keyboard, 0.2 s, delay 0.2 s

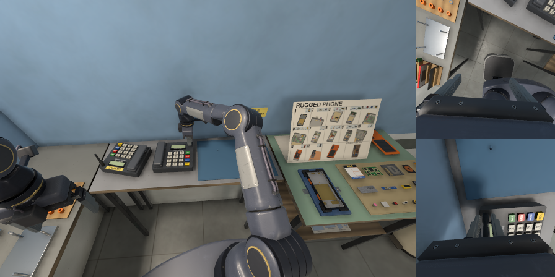R -96 643 600, 0 100 0, 6 0 -100, 23. L -332 413 143, 0 100 0, 93 0 35, 110. Base. Camera 702, 0 72 69, 100 0 0

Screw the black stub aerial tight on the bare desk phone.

R> q23
